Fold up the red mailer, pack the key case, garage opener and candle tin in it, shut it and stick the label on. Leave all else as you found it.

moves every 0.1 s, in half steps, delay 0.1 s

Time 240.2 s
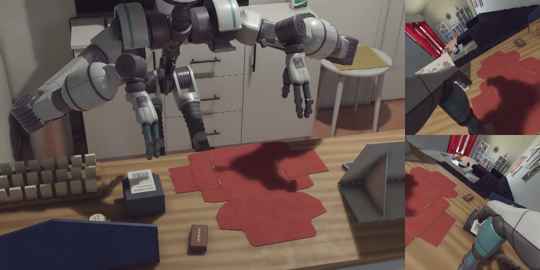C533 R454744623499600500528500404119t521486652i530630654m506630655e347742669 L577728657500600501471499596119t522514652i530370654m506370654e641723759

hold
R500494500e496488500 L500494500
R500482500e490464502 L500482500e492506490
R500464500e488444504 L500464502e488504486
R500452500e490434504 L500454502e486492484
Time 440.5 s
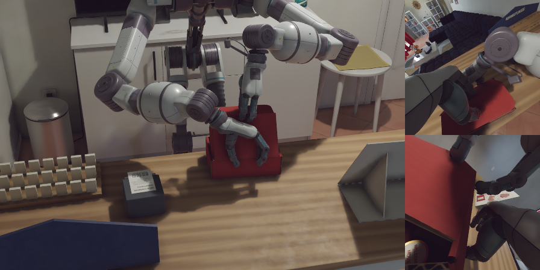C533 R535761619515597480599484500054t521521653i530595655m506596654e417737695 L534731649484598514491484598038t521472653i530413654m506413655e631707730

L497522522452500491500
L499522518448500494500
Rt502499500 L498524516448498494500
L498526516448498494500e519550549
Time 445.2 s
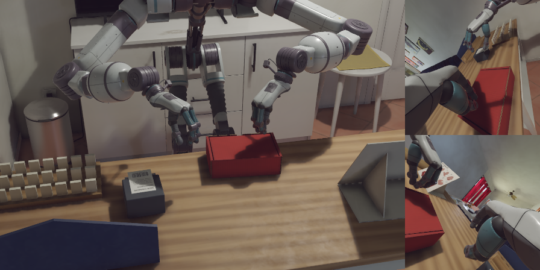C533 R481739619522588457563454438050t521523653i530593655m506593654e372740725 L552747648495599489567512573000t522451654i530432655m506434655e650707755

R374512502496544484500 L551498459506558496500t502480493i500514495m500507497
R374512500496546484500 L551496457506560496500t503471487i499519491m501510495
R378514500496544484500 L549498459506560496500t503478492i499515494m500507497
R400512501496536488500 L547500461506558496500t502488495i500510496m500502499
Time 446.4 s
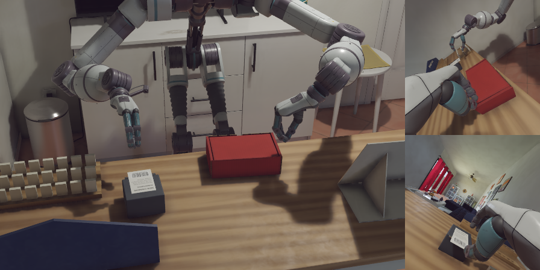C533 R443742619514581443519441421050t521523653i530593655m506593654e362752755 L569745635495600500599506512000t521449652i531434655m506437654e638705737

R500502500 Lt500498500
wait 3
R504516488494500498500t500502500i500498500m500498500
R507532474488500496500t500505500i500495500m500495500
R511548462480500495500
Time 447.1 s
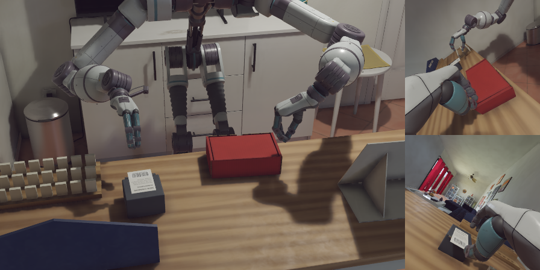C533 R443743618514580442519440422049t521523653i530593655m506593654e363753755 L569745635495600500599505512000t521449652i531434655m506437654e637705737

R511556458476502495500t500504500i500495500m500495500 Lt501497499
R509562468476502495500t500503500i500495500m500495500
R505556482478500495500t500503500i500495500m500495500
R504542484480500497500t500504500i500495500m500495500
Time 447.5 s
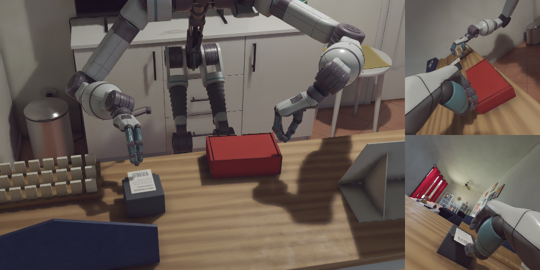C533 R445753609517570430516428432038t522528653i530586655m506586654e375767759 L569746634495600500599505512000t521448652i531434655m506437654e638705737

R505526478480502497500t500504500i500495500m500495500
R505518476484502496500t500504500i500495500m500495500
R505516482490500498500t500504500i500495500m500495500
R502508490t500504500i500495500m500495500
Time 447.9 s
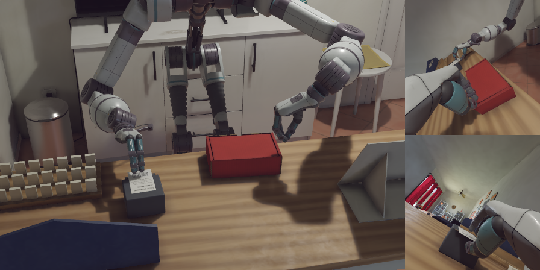C533 R446760604519559421514419443025t522533653i530579655m506579654e388777763 L569746634495600500599505512000t521448652i531434655m506437654e637705737

R502502498498500498500t500504500i500495500m500495500 Li499502499
Rt500505500i500495500m500495500
R500500500t500505500i500495500m500495500 Li500502499
Rt499505500i500495500m500495500
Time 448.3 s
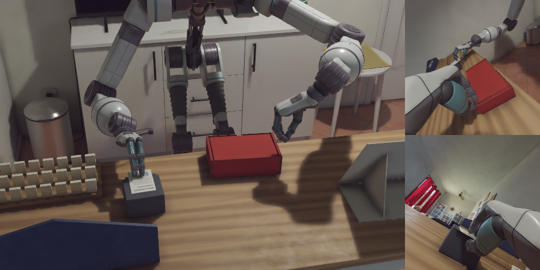C533 R447761604520557420513418444015t522538653i530574655m506573654e389778764 L569745635495600500599505512000t521448652i530434655m506437654e637705737

Rt499505500i500494500m500495500
Rt500505500i500494500m500499500
Rt500505500i500499500m500501500
Rt500502499i500497499m500498499
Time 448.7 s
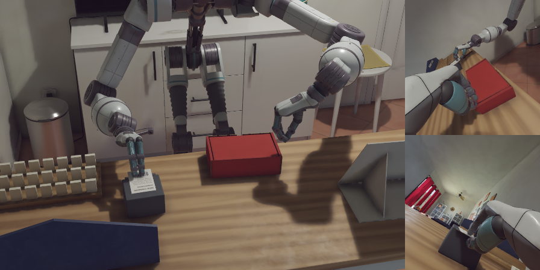C533 R447760604520557420513418445006t521543654i530568656m506569655e389778763 L569745635495600500599505512000t521448652i531434655m506437654e637705737

Rt501506498i500493497m500496498
Rt501510497i500489496m500494498
Rt501513496i499487496m500494498
Ri499488496
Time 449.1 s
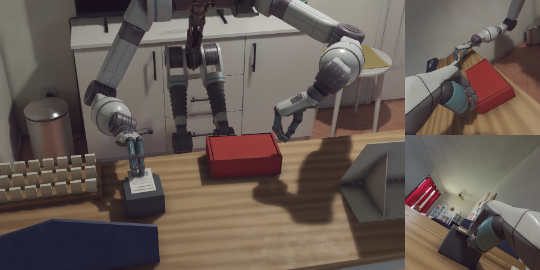C533 R447760604520557420513418445000t522547652i530568655m506568655e389778763 L569745635495600500599505512000t521448652i531434655m506437654e637705737

Ri499488495m501494497
hold
R500496498t501509497
R500486498
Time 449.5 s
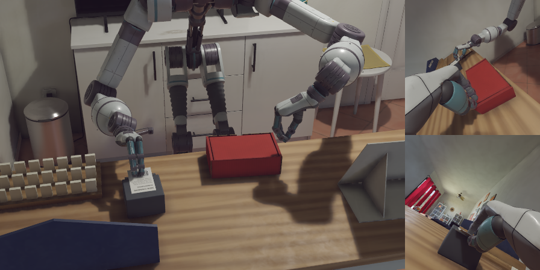C533 R447760603520557420513418445000t521548652i529567655m506568654e389778763 L569746635495600500599505512000t521448652i531434655m506437654e637705737

R502476496
R502470496
R502460492m500498499
R504452486t501509497i500492497
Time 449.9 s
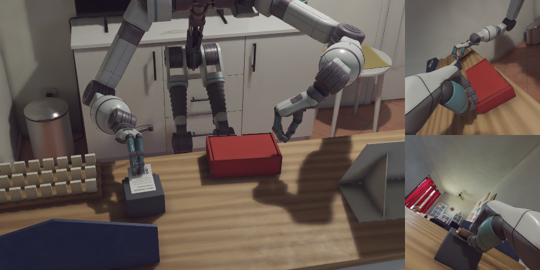C533 R447755602520557420513418444000t521548652i529564654m506565653e387775760 L569746634495600500599505512000t521448652i531434655m506437654e637705737

R507446476
R507444470
R505434478
R506430494500502500500
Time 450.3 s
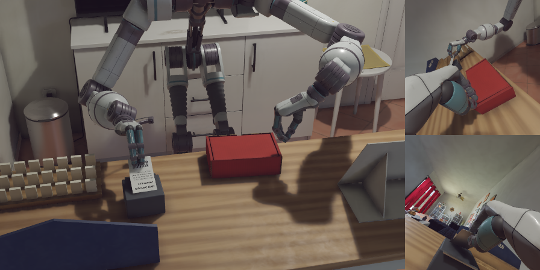C533 R448743597519557420513418444000t521549652i529564654m506566653e385770751 L569746634495600500599505512000t521448652i531434655m506437654e637705737

R516436510e495486476
R535452521500502500500
R561474536500504500500
R588492551500504500500
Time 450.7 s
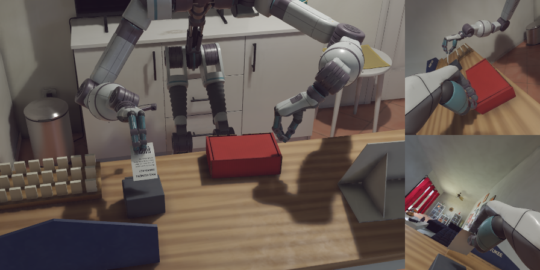C533 R452732599518557420512418444000t521549652i529564654m506566653e385769747 L569746635495600500599505512000t521448652i531434655m506437654e637705737

R604502563500506502500
R612502567500506502500e605560521
R614502569500506500500e611554523
R614502569500506500500e613550527
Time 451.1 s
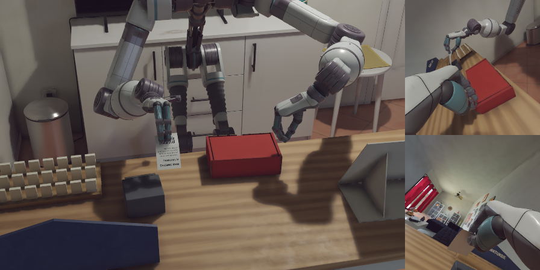C533 R475731613515558420511418443000t521549652i529564654m506566653e410783752 L569746634495600500599505512000t521448652i531434655m506437654e637705737

R614504569500506500500e617544533 Lt500498500e502492500
R614504567500506500500e611536531
R614502567500506500500e568516510
R614504569500506500500e536502489
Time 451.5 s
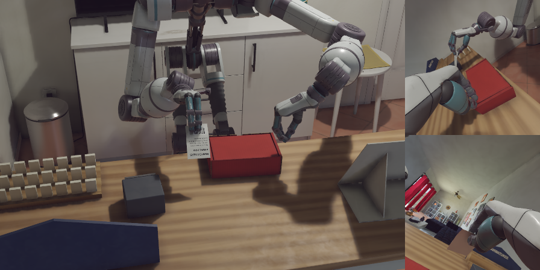C533 R496732626512557419508418443000t521549652i529564654m506566653e428790757 L569745634495600500599505512000t521448653i531434655m506437654e638704737

R612502567500506500500e515490468
R608504563e517486459
R590502551502502500500e513484456
R567504540502502500500e507482454
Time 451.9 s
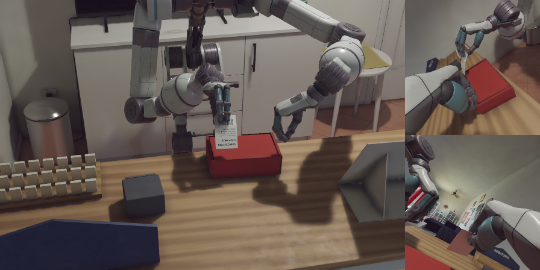C533 R522733642508557418505418443000t521549652i529563654m506566653e435788750 L569745634495600500599505512000t521448653i531434655m506437654e638704737

R535502521e499486468
Re498494486
hold
R500500500500500500500
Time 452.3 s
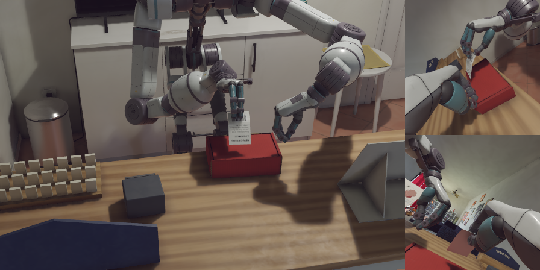C533 R528733646507557418505418443000t521549652i529563654m506566653e435787746 L569746634495600500599505512000t521448653i531434655m506437654e638704737

hold
hold
hold
hold
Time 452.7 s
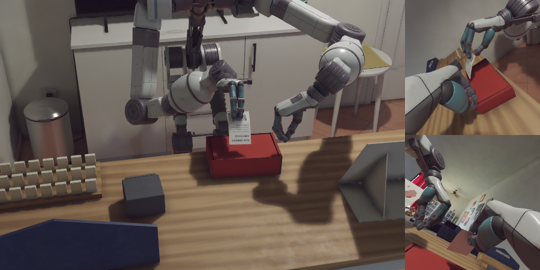C533 R528733646507557418505418443000t521549652i529563654m506566653e435787746 L569746634495600500599505512000t521448653i531434655m506437654e638704737

hold
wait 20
R498522500502504496500
R496544500502508492500
R498552502500506494500e497514536
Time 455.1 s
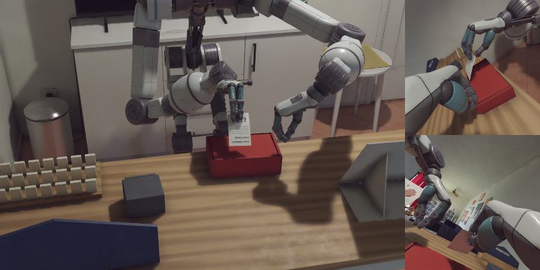C533 R528737646506558419501418442000t521549652i529563654m506566653e436788750 L569746634495600500599505512000t521448653i531434655m506437654e638704737

R500548502e487508526 L498500500
R498544508e485508526 L482500499
R499542518e487510530 L466500497
R499542522e485510532 L456498495
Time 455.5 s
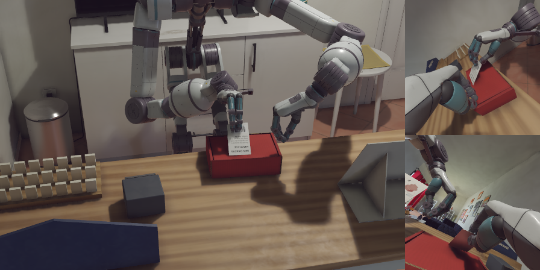C533 R528746648506557418500418443000t521549652i529563654m506566653e434790755 L567746634495600500599505512000t521448653i531434655m506437654e637704736

R499542520e485508532 L452496493
R498538516e487506526 L450498495
R498530510e491504518 L452498495
R500518506e494502510 L452498495
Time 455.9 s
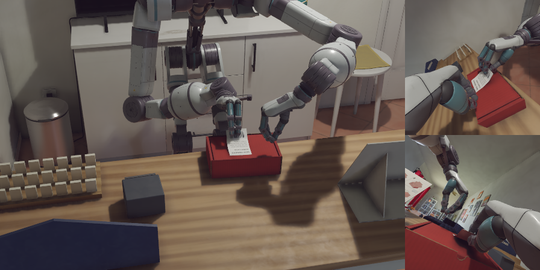C533 R527754652506557418499418443000t521549652i529563654m506566653e431792761 L557745633495600500599505512000t521448653i531434655m506437654e634704732

Re498500502 L454498495
L452502497
L450508497
L446516500
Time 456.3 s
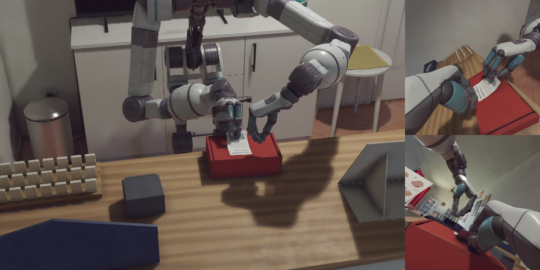C533 R527756652506557418500418443000t521549652i529563654m506566653e430792762 L545746632495600500599505512000t521448653i531434655m506437654e628705728

R500500498 L442522502
R500500498500500498500 L442526504e478512485
R500500498 L448528504e482510489
R500500498 L464530505
